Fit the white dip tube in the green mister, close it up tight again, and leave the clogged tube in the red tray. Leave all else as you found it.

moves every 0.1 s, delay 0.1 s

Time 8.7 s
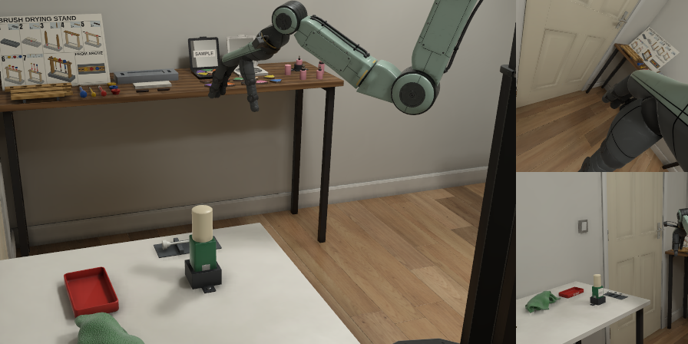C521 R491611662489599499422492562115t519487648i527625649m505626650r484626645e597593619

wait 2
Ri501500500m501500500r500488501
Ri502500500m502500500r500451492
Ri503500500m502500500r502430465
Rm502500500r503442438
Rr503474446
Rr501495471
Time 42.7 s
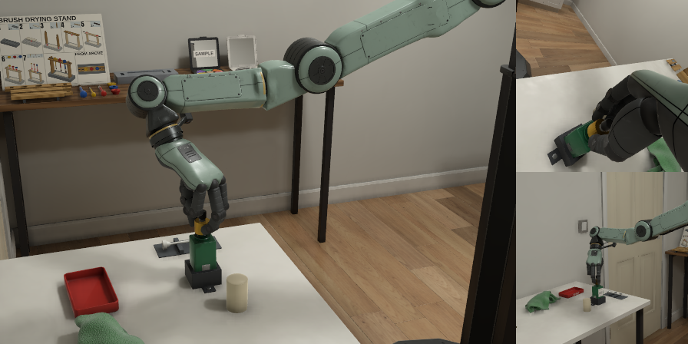C521 R480639538500600500578500438021t520536649i531575650m507576649r487551567e533571580

R501499499500508500500t500499500i500501500m500501500
R500500499500511499500
R500500500500517499500t500500499i500501500m500501500
R500500500500522500500i500501500m500501500
R501500500500525500500t500497500i500503500m500504500
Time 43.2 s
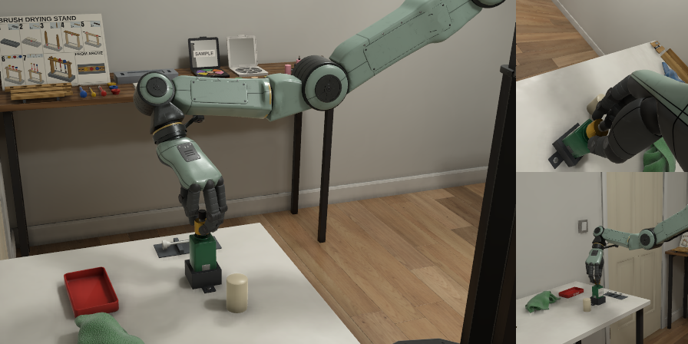C521 R480639538500600500562500422025t519533649i531577650m507578650r487551567e537581583

R501500500500528500500i499504500m500502500
R501500501500531500500t501497500i500502500
R501501500500534500500t500499500i500501500r500498504
R500501500500537500500m500501500r500497507
R500501500499539500500t500501500m501501500r500497508
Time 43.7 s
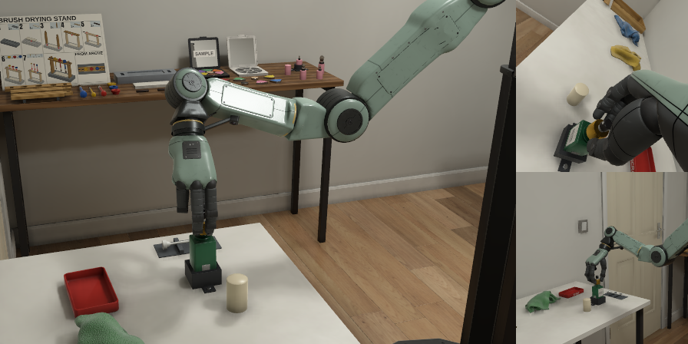C521 R480639538500600500509500400031t519530649i531581650m507580650r487550569e551600590

R501500500499539500500r500499507
R501500500500539500500r500500505
R500500500501538500500
R500501500500537500500r500500502
R500501499500537501500
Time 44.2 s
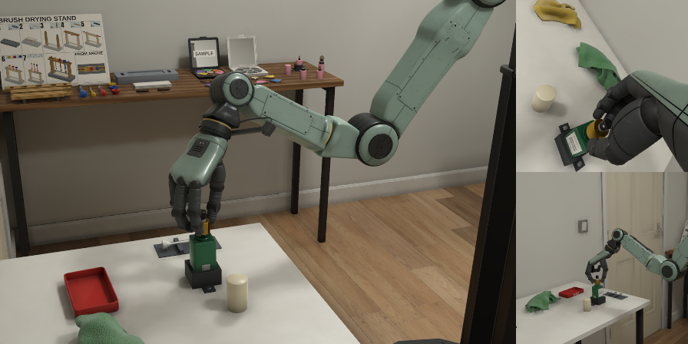C521 R480639538501600500439500421031t520531649i531581650m508581650r487548579e567614591

R500500499501537500500
R500500500501537500500
R500501500501538500500
R500501499501537500500
R500500499501537500500
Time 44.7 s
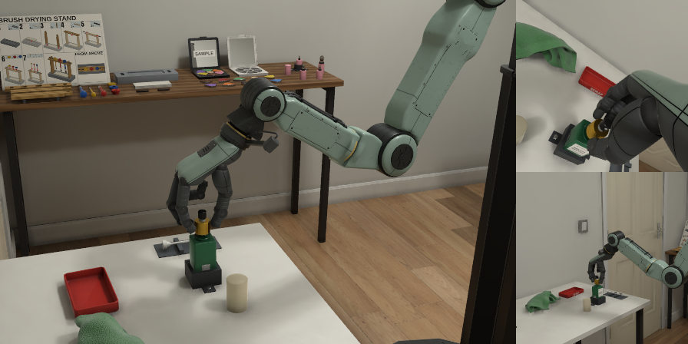C521 R480639538500600499402500480031t520531649i531581650m508581650r487548579e577618587

R500501499501538500500
R500501499502539500500
R500501499502540499500
R500500499501540499500
R500500500501541499500
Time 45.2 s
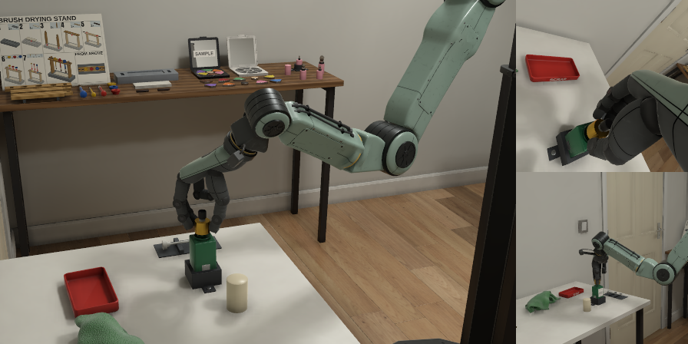C521 R480639538500600499414500551031t520531649i531581650m508581650r487548579e574613576

R500500500501541499500
R500499500501531499500
R500499500501515499500
hold
hold
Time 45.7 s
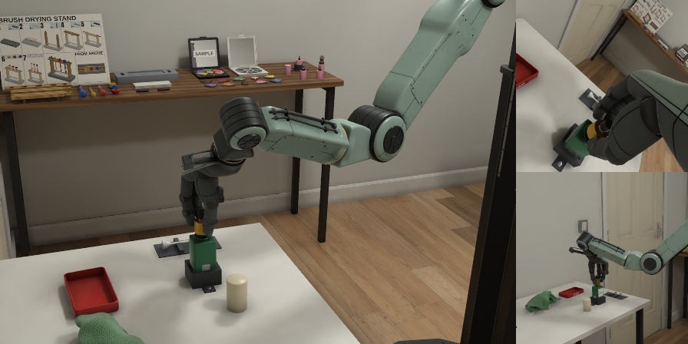C521 R480639538500600500451500587031t520531649i531581650m508581650r487548579e565602565

hold
R500500500500497500500t500503500i500495500m500497500
R500500500500494500500t500505500i500494500m500495500
R500500500500492500500i500494500
R500500500500489500500t500499500i500496500m500495500
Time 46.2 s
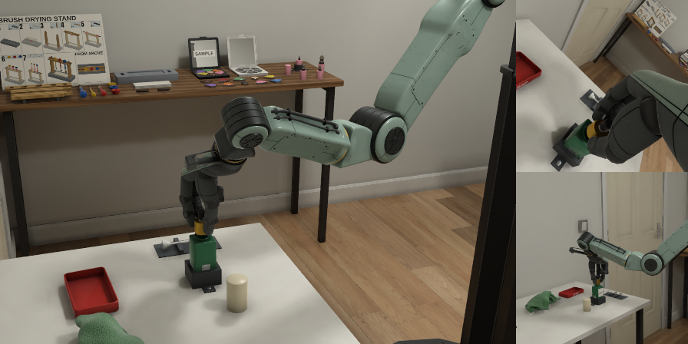C521 R480639538500600500446500584025t520533649i531576650m508577650r487548579e566602566

R500500501500477500500t500504499i499497499m500499500
R500500500500465500500t500511497i499494498m500497498r500501498
R501500500500460500500t501518495i498492497m500495497r500500496
R500500500500460500500t501519495i499491497m499493497
R500499500499460501500i498490497r500500497
